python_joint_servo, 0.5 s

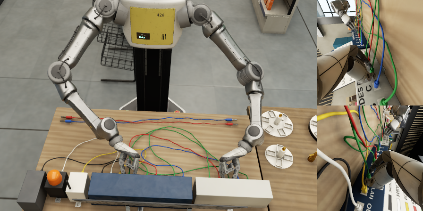R joints 57 41 -84 77 -23 -9 32, 777 -69 48, 83 -1 -56, 1 100 0, 8, tips 16 32 134, 18 66 136, 7 48 69, -12 46 61. L joints 33 50 -38 58 -48 37 29, 780 368 49, 83 0 -55, 1 100 0, 7, tips 16 -34 133, 18 -65 134, 7 -49 68, -11 -46 60. Torso joints 752. Base. Camera 1385 50 1246, -65 0 -76, -3 100 3
right.servo_j([1.001, 0.711, -1.471, 1.351, -0.395, -0.160, 0.561])
right.gripper.move(0.008)
right.move_thumb(0.016, 0.032, 0.134)
right.move_index(0.018, 0.066, 0.136)
right.move_middle(0.007, 0.048, 0.069)
right.move_ring(-0.012, 0.046, 0.061)
left.servo_j([0.584, 0.871, -0.671, 1.007, -0.846, 0.638, 0.513])
left.gripper.move(0.007)
left.move_thumb(0.016, -0.034, 0.133)
left.move_index(0.018, -0.065, 0.134)
left.move_middle(0.007, -0.049, 0.068)
left.move_ring(-0.011, -0.046, 0.060)
torso.move(0.752)
base.move(0.000, 0.000, 0.000)

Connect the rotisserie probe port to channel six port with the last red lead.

right.servo_j([1.032, 0.741, -1.509, 1.412, -0.374, -0.206, 0.578])
right.gripper.move(0.013)
right.move_thumb(0.015, 0.030, 0.134)
right.move_index(0.017, 0.071, 0.136)
right.move_middle(0.006, 0.047, 0.077)
right.move_ring(-0.011, 0.043, 0.071)
left.servo_j([0.574, 0.896, -0.672, 1.050, -0.851, 0.626, 0.540])
left.gripper.move(0.010)
left.move_thumb(0.016, -0.032, 0.133)
left.move_index(0.017, -0.069, 0.135)
left.move_middle(0.007, -0.047, 0.073)
left.move_ring(-0.011, -0.044, 0.068)
